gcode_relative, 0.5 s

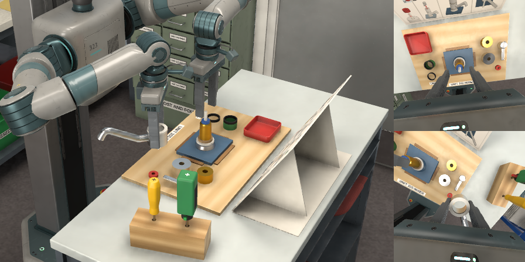R 536 -312 180, 2 1 -100, 39 -92 0, 53. L 553 -81 158, 0 0 -100, 1 -100 0, 63. Camera 1344 -1508 1150, -42 72 -55, 86 51 1

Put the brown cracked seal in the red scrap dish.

T1 G91 G1 X0.0 Y0.1 Z0.0 A0.0 B0.0 C0.0 S43.4
T2 G91 G1 X-0.5 Y0.4 Z-69.7
